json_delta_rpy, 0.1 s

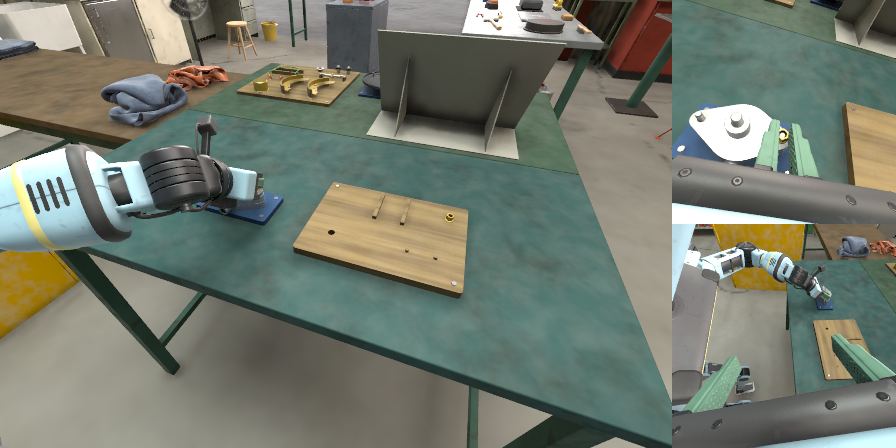R 345 -166 397, 15 81 -57, 98 -4 19, 110. L 661 288 74, 82 -6 -57, -8 -100 0, 12. Camera 206 18 423, 72 16 -68, 22 -98 0

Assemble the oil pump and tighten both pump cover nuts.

{"left": {"grip": 0.00}}
